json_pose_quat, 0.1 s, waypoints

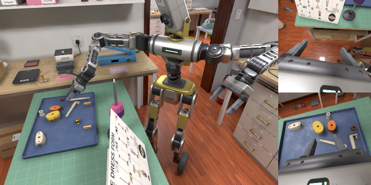R 494 -495 133, 51 -49 -71, -69 -73 1, 56. L 369 322 284, 50 -42 -76, -77 -62 -16, 110. Base. Camera 1057 302 751, -73 -40 -56, -48 88 0
{"right": {"position": [0.494, -0.495, 0.133], "rotation": [0.144, 0.859, -0.341, 0.354], "gripper": 0.056}, "left": {"position": [0.369, 0.322, 0.284], "rotation": [0.077, 0.835, -0.428, 0.338], "gripper": 0.110}, "base": [0.000, 0.000, 0.000]}

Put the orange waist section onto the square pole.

{"right": {"position": [0.523, -0.570, 0.093], "rotation": [0.156, 0.847, -0.370, 0.348], "gripper": 0.053}, "left": {"position": [0.370, 0.321, 0.285], "rotation": [0.076, 0.834, -0.433, 0.334]}}
